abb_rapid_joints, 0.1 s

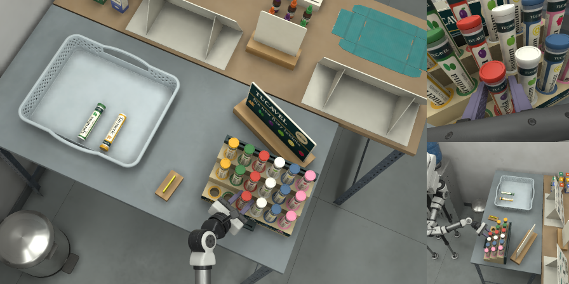R joints 110 70 -89 126 -157 56 55, 682 -388 985, 79 -48 -39, -52 -86 1, 35. Torso joints 646. Base. Camera 244 -262 2494, 37 1 -93, 19 -98 7
MoveAbsJ [110.4,70.0,-88.8,125.7,-157.0,56.1,55.1], vmax, fine, tool0;
g_MoveTo 35.0;
Set_torso [645.9];
Set_base [0.0,0.0,0.0];

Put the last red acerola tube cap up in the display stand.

g_MoveTo 43.0;
Set_base [0.1,0.0,0.0];
